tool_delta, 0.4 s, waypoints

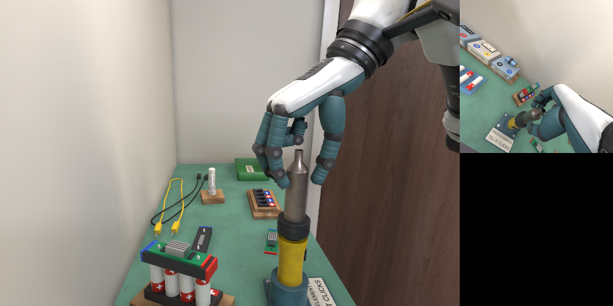R 84 112 311, 0 100 -1, -99 0 -10, 29, tips 15 25 125, 24 69 126, 6 69 126, -10 40 64, -22 39 58. Base. Camera 1103, 0 27 96, 100 -1 0

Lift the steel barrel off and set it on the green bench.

R501500501500499606493t500506500i500494500m500494500r500500502l501500501 B500500500
